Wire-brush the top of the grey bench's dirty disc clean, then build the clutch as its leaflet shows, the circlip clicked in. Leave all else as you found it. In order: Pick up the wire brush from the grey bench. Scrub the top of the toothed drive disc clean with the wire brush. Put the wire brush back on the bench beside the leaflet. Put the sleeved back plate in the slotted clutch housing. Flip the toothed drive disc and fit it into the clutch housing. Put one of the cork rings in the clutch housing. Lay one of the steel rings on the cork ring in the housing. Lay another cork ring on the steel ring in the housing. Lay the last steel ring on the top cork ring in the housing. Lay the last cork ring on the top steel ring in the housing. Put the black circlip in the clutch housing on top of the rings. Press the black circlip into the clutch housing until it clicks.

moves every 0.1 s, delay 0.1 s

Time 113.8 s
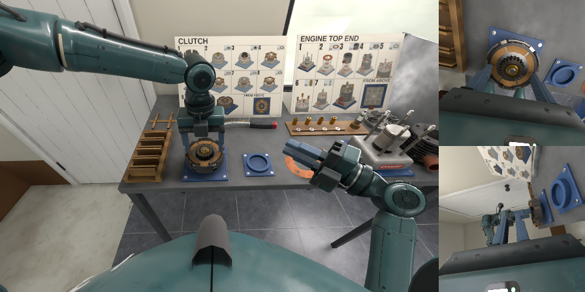C546 R542574323422500562501600501016e567615228 L490589333500600499600500504082e426510303

L501500478500500500460e497490495
L501501480500500500460
L500501487
L500500494
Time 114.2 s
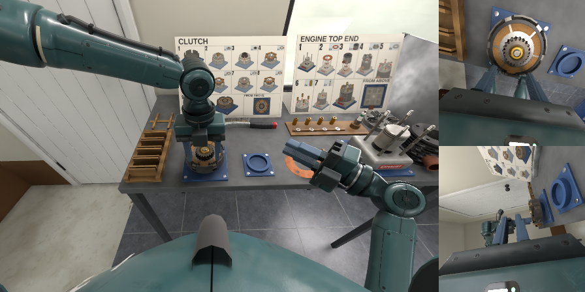C546 R542574323422500562501600501016e567615228 L490589325500600499600500504057e425507302

L500500498
hold
hold
hold
L500504500
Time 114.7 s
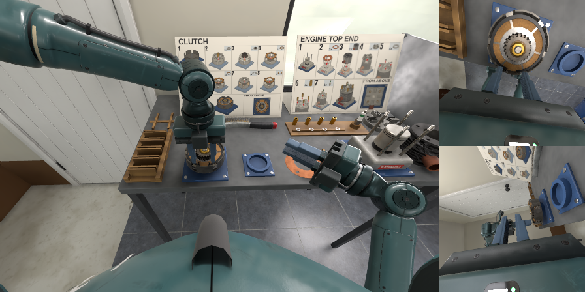C546 R542574323422500562501600501016e567615228 L490589324500600499600500504040e425507302

L501507500
L501508500
L501507500
L500504500
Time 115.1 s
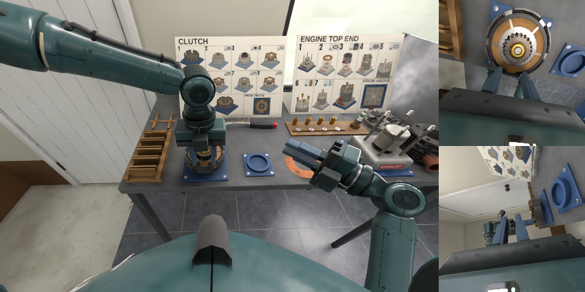C546 R542574323422500562501600501016e567615228 L491592324500600499600500504040e426509302

hold
hold
L500500500500500500460
hold
hold
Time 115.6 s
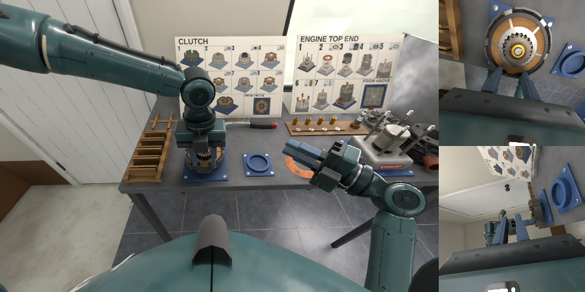C546 R542574323422500562501600501016e567615228 L491593325500600499600500504039e425509302

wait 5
L501499500
hold
hold
L501499500500500500510
hold
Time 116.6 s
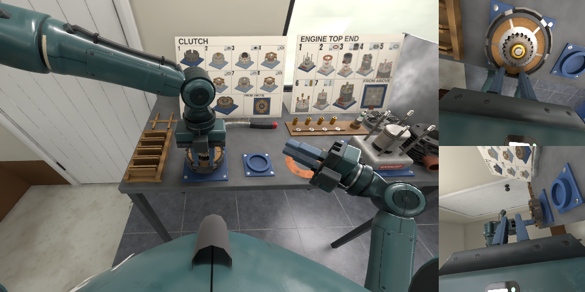C546 R542574323422500562501600501016e567615228 L491593324500600499600500504030e426509302

hold
hold
L499496500
L499488500
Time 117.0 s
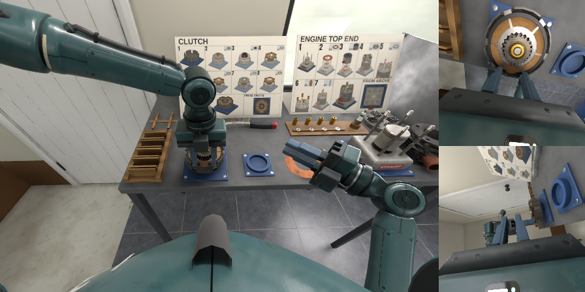C546 R542574323422500562501600501016e567615228 L491592325500600499600500504040e426509302

L497477499
L493468496e489484489
L482466490e479482483
L467471483e465485477
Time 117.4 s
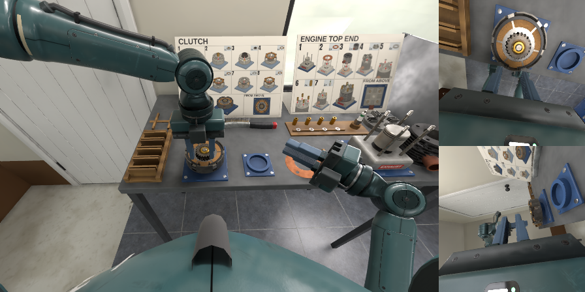C546 R542574323422500562501600501016e567615228 L489583324500600499600500504040e423504300

L458478478e458489473
L457481477e458493470
L464484480
L475489486
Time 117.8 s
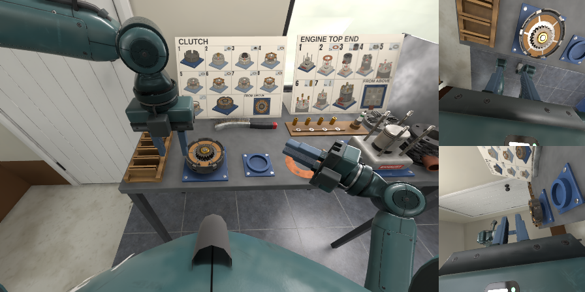C546 R542574323422500562501600501016e567615228 L473572315501600499600499504040e406499288

L486495493
L495498498
L499500500
L500500500
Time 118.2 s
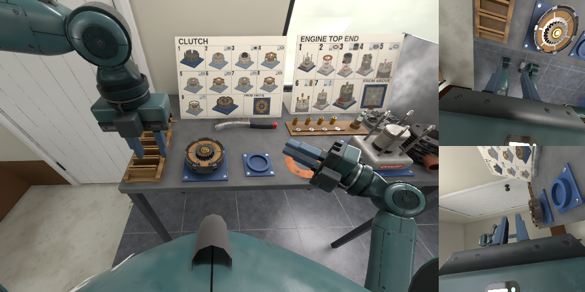C546 R542574323422500562501600501016e567615228 L466569311501600499600500504040e398499282

hold
hold
hold
hold
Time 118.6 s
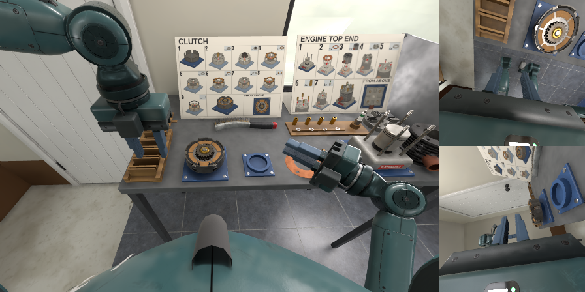C546 R542574323422500562501600501016e567615228 L466569311500600499600500504040e398499282

hold
hold
hold
hold
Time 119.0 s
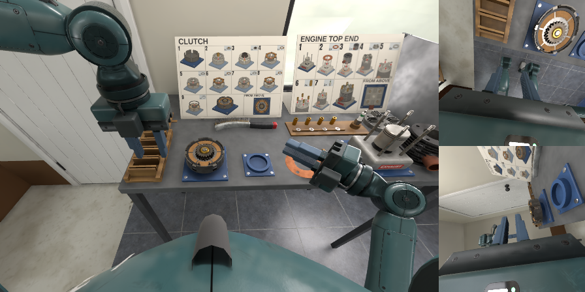C546 R542574323422500562501600501016e567615228 L466569311500600499600500504040e398499282

done
